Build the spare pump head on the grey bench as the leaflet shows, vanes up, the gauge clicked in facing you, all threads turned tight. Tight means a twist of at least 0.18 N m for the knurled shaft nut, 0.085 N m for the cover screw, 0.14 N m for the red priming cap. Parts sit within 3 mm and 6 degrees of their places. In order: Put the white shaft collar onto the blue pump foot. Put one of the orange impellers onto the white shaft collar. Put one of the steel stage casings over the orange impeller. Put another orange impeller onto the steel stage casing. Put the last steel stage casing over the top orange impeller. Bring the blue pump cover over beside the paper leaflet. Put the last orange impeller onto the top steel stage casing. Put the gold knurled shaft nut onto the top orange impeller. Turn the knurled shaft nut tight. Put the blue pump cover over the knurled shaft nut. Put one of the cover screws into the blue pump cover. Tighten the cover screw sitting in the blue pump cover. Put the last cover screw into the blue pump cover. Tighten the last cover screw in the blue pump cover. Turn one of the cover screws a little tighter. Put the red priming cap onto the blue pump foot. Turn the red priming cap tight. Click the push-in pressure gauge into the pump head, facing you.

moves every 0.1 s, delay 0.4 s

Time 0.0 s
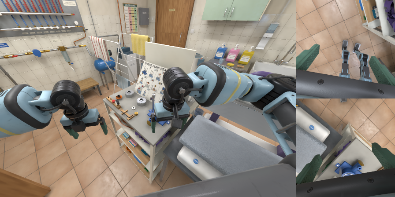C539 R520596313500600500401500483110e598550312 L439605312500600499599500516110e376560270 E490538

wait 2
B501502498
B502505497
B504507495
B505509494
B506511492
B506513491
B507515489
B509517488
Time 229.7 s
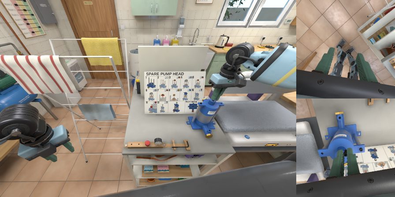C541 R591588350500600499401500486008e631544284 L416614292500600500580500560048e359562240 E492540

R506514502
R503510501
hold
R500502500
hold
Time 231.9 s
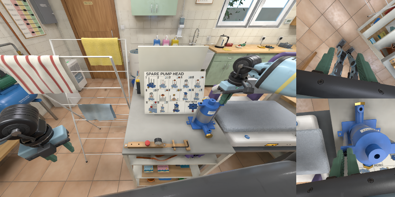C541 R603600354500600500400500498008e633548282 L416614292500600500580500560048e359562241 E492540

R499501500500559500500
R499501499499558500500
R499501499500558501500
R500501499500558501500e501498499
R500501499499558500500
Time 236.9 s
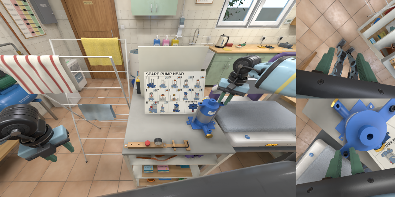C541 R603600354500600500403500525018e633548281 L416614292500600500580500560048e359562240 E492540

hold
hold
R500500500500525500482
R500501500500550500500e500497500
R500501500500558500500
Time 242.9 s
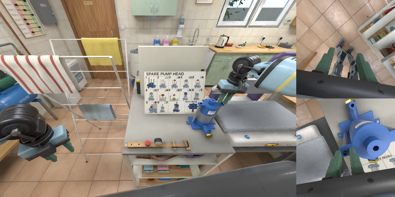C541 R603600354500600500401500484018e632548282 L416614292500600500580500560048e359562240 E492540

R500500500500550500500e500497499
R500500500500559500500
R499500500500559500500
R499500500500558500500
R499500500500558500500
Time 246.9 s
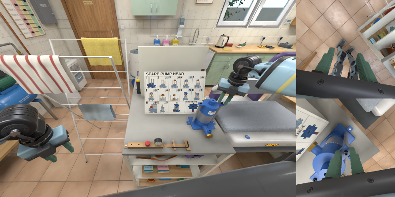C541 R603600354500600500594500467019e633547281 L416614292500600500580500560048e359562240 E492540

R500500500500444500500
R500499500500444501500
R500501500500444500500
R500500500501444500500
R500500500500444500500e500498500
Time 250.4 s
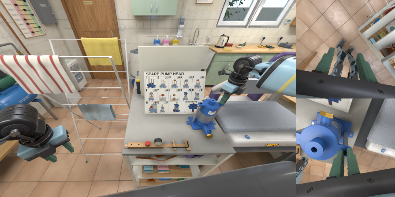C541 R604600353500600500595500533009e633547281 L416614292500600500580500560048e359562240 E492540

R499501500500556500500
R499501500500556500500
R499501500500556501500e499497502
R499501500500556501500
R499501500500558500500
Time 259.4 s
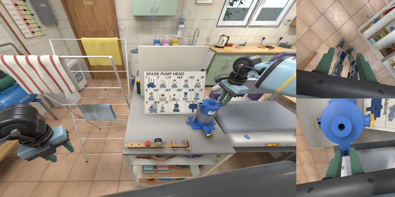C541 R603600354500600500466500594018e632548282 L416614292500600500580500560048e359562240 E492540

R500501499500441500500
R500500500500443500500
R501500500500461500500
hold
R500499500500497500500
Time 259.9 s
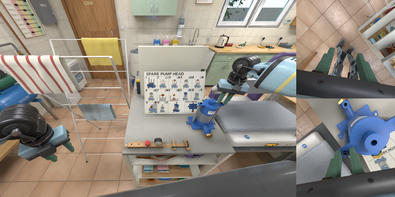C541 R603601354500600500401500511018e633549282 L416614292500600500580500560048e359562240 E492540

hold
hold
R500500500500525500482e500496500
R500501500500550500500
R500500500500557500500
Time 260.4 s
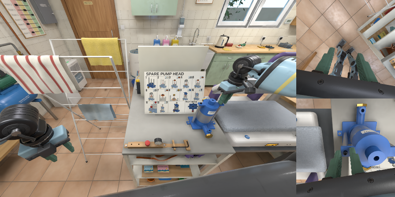C541 R603600354500600500403500476018e633549282 L416614292500600500580500560048e359562240 E492540

R499500500500557500500
R499500500500558500500
R499500500500558501500e500497500
R499500500500557501500
R499500500500557500500
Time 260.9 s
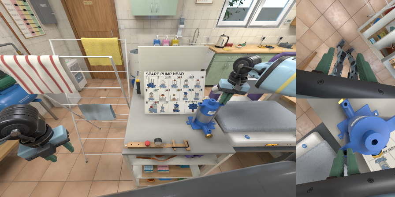C541 R603600354500600500422500562008e632548281 L416614292500600500580500560048e359562240 E492540

R499500500500556500500
R499500500500556500500
R499500500500556501500e500498500
R499500500500556501500
R499500500500556500500
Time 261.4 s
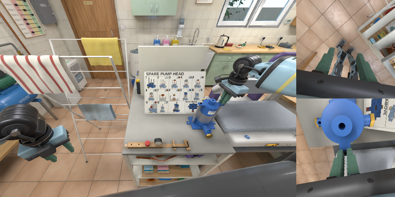C541 R603600354500600500518500598008e632548281 L416614292500600500580500560048e359562240 E492540

R499500500500556500500
R499500500500556500500
R499500500500556500500e500497500
R499500500500556501500
R499500500500556501500
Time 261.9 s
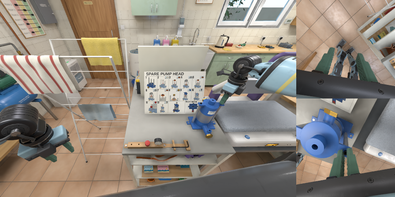C541 R603600354500600500591500542008e633548281 L416614292500600500580500560048e359562240 E492540

R499500500500556500500
R499500500500556500500
R499500500500556500500e499497500
R499500500500558501500
R499500500500559501500
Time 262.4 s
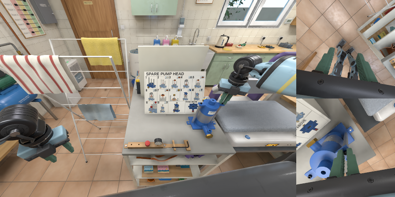C541 R604600354500600501574500433008e633547281 L416614292500600500580500560048e359562240 E492540

R499500500500557500500
R499500500499556500500
R499500500500558500500e500497500
R499500500500548500510
R499500500500506501500
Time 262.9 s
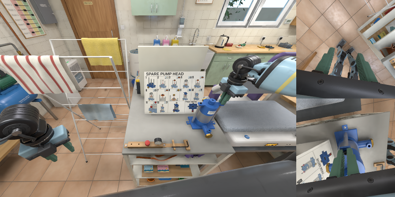C541 R604601354501600500486500401008e632547282 L416614292500600500580500560048e359562241 E492540

R499500500500465501500
R500500500500448500500
R501500500500445500500
R500500500500444500500e500499499
R500501500501444500500
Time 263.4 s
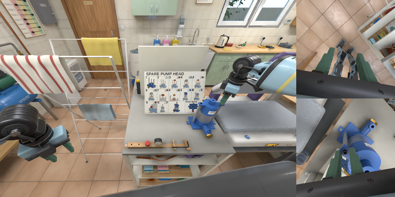C541 R603600354500600500453500412018e633547281 L416614292500600500580500560048e359562240 E492540

R500500501501444500500
R501501500500445500500
R500499500500445500500
R500499500500444500500e500498500
R500500500500444500500
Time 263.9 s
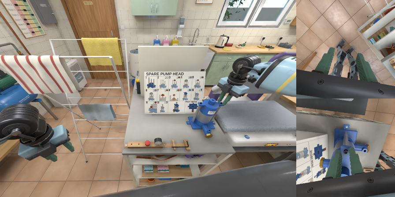C541 R603601354500600500562500421018e633548282 L416614292500600500580500560048e359562241 E492540

R500500500501445500500
R500500500501445500500
R500500500500444500500
R500500500500444500500e499498502
R500500500500445500500
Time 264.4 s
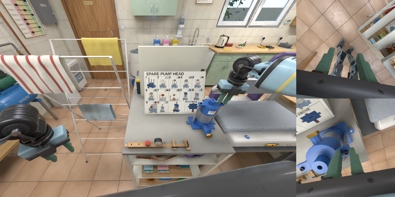C541 R603601354500600500600500504018e633548281 L416614292500600500580500560048e359562240 E492540

R500500500500445500500
R500500500500450500500
R500500500500470500500
R500500500500490500500
hold
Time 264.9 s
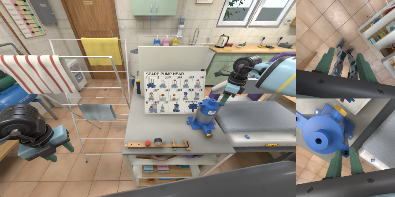C541 R603601354500600500546500589018e633548281 L416614292500600500580500560048e359562240 E492540

R500500500500500500500
hold
R500500500500505500482
R500500500500524500500
R500500500500543500500e500497499
R500500500500552500500
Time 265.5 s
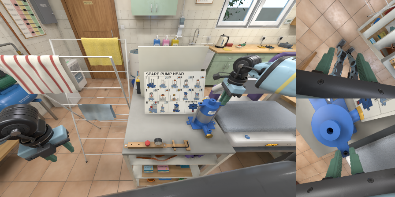C541 R603600354500600500521500598018e633548281 L416614292500600500580500560048e359562240 E492540

R499500500500553500500
R499501500500552500500
R499501500500552500500
R499501500500553500500e500497500
R499501500500553501500
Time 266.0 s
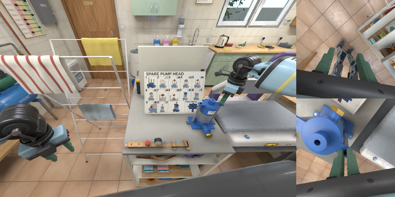C541 R603601354500600500582500558008e632548282 L416614292500600500580500560048e359562241 E492540

R499501500500553501500
R499501499499553500500
R499501500500553500500
R500501501500553500500
R499501500500553501500e500497500
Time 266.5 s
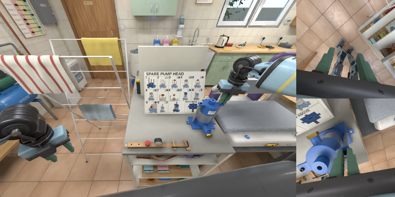C541 R604600354500600501593500464009e633547281 L416614292500600500580500560048e359562240 E492540

R500501501500547500500
R500501500500529500500
hold
hold
R501501500500500500510
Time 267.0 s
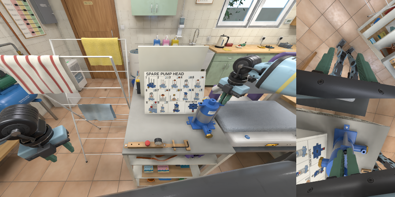C541 R603600354500600500523500403008e633547281 L416614292500600500580500560048e359562240 E492540

hold
R500500501
R499498500500486500500
R499495500500463500500
R500491500500448500500
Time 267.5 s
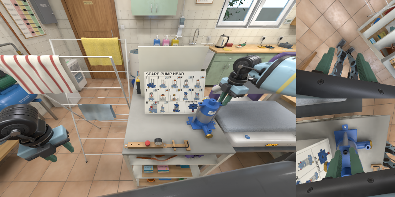C541 R604601354500600500515500401018e633547281 L416614292500600500580500560048e359562240 E492540

R500487500500445500500
R499486500500444500500e499494500
R498485501500444500500
R493488500500444500500
R486493500500445500500
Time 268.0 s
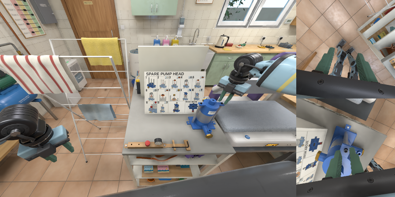C541 R603597354500600500574500432018e632547281 L416614292500600500580500560048e359562240 E492540

R481496500500445500500
R477498499500444500500e495497507
R475500499500444500500e494496508
R475500500500444500500e493498509
R476499500500444501500e492499509
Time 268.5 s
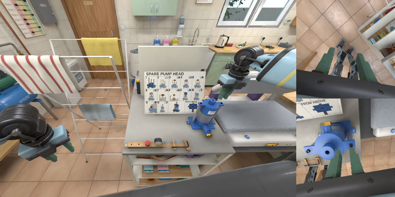C541 R597592354500600500592500540018e631545284 L416614292500600500580500560048e359562240 E492540

R475500500500444501500e491499510
R476500500500445500500e491499510
R476501499500445500500e491500510
R480503500500445500500e492501509
R485506500500444500500e494502507
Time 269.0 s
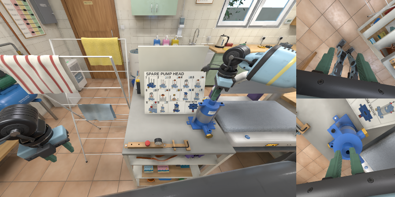C541 R583591354500600500509500600018e627544289 L416614292500600500580500560048e359562240 E492540

R491511500500444500500e497504504
R496513500500444501500e499505501
R499514500500445500500
R500513500500445500500
R500510500500444500500
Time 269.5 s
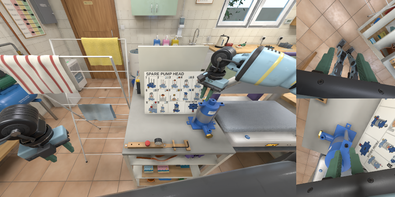C541 R575594353500600500424500565018e623544293 L416614292500600500580500560048e359562240 E492540

R501506500500445500482
R501503500500474500500
R500501500500520500500e500497500
R499501500500549500500
R500500500500558500500
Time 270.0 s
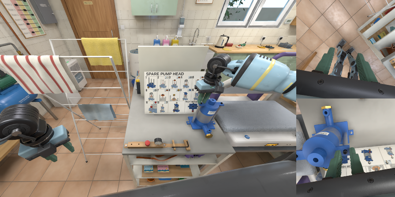C541 R574600354500600500406500467015e623548293 L416614292500600500580500560048e359562241 E492540

R500500500500558500500
R500500500500558500500e500497500
R500500500500558500500
R500500500500558500500
R500500500500558500500
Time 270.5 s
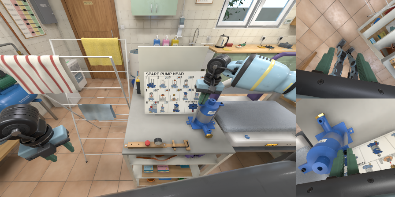C541 R574600354500600499409500541008e623548293 L416614292500600500580500560048e359562240 E492540

R500500500500558500500
R500500500500558500500e500497500
R500500500500558500500
R500500500500559500500
R500500500500559500500
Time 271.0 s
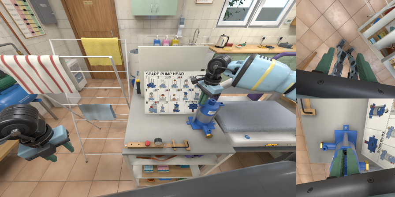C541 R574600353500600500495500600008e623547293 L416614292500600500580500560048e359562240 E492540

R500500500500558500500e500497500
R500500500500558500500
R500500500500558500500
R500500499500559500500
R500500499499559500500e499497500
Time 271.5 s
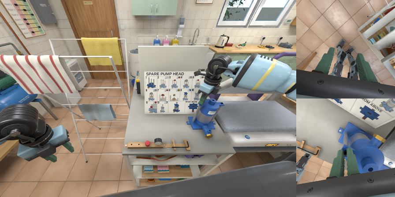C541 R574600353500600500587500550008e624546292 L416614292500600500580500560048e359562240 E492540

R499501499499558500500
R499501500500558500500
R500501500500558500500
R500501500500558500500e500497500
R501501501500558500500
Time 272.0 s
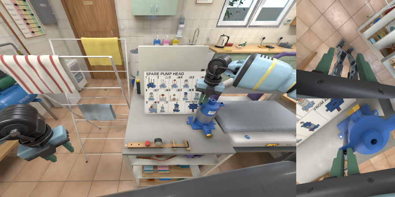C541 R574600353500600500584500446009e623545293 L416614292500600500580500560048e359562240 E492540

R501501500500558500500
R501501500500559500500
R502501500499544500500
R502501499499520500500
hold
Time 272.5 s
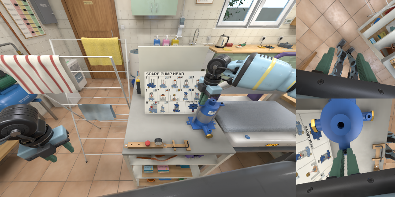C541 R574600353500600500491500400008e623545292 L416614292500600500580500560048e359562240 E492540

hold
R500500500500500500500
hold
hold
hold
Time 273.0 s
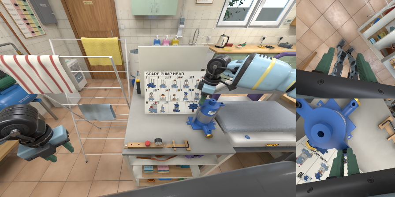C541 R574600354500600500452500412008e623545293 L416614292500600500580500560048e359562240 E492540

hold
R501500499500500500510
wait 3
R500500500500489500500
R501500500500467499500
R502501499500451499500
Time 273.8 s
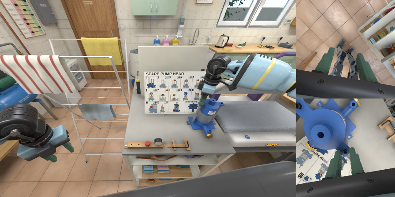C541 R574600353500600500452500412018e623545293 L416614292500600500580500560048e359562240 E492540

R501501499500446500500
R500500500500445500500e500499500
R500500500500445500500
R499499500500445500500
R500499500500445500500
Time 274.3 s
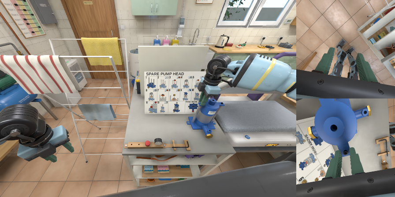C541 R575600353500600500514500401018e624546292 L416614292500600500580500560048e359562240 E492540

R500500500500445500500
R500501500500446500500e500499500
R500500500501446500500
R500499500501445500500
R500500500500465500482
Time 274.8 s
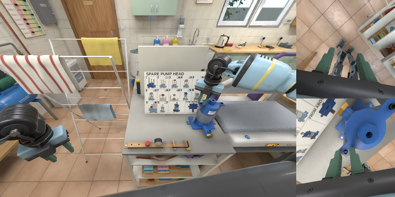C541 R574600353500600500596500472018e623547292 L416614292500600500580500560048e359562240 E492540

R500500501500507500500
R500500500500539500500
R500501500500551500500e500497500
R500501499499552500500
R500501499500551500500
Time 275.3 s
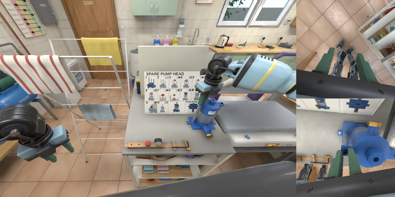C541 R574600353500600501597500522009e624547292 L416614292500600500580500560048e359562240 E492540

R500501500500551500500
R500501500500552500500
R501501501500542500500e499497500
R501501501500522500500
hold
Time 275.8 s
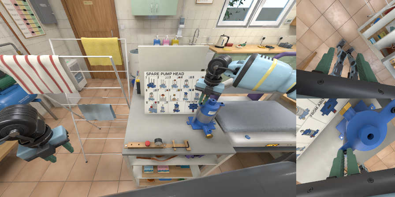C541 R574600353500600500567500426009e624546292 L416614291500600500580500560048e359562240 E492540

hold
hold
R502501501500523500500
R502501501500542500500
R503501501500531499500
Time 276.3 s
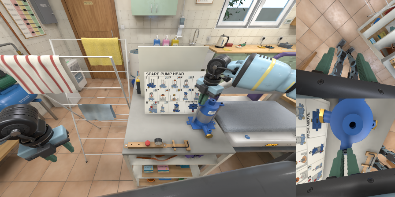C541 R574600353500600500543500410008e623546293 L416614292500600500580500560048e359562240 E492540

R503501500500511499500
hold
R503500500500501500500
R501500500500500500500
hold
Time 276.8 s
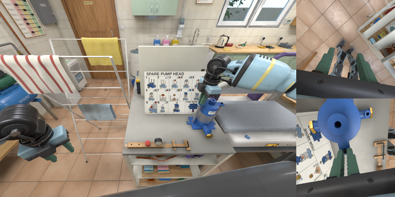C541 R574600353500600500504500400008e623546293 L416614292500600500580500560048e359562240 E492540

hold
hold
R500500500500500500500
hold
hold
hold
R500500500500500500514
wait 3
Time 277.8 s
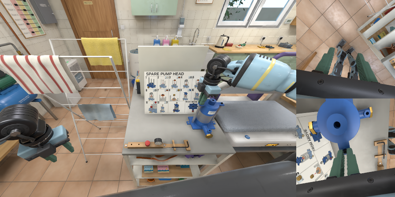C541 R574600353500600500504500400008e623546293 L416614292500600500580500560048e359562240 E492540

R500500500500500500528
R497500498501499499500
R491500494502496498500
R479500488503491497500
R465500482505486495500
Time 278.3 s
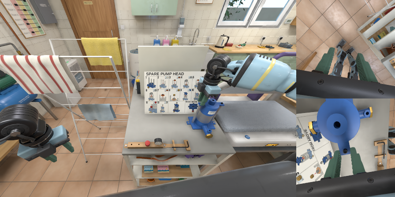C541 R574600353500600500504500400036e623546293 L416614292500600500580500560048e359562240 E492540

R455502478507482493500
R449506475508479493500
R448511474508478492500e472495522
R449516474507479491500e464496526
R449519475507479490500e456500528
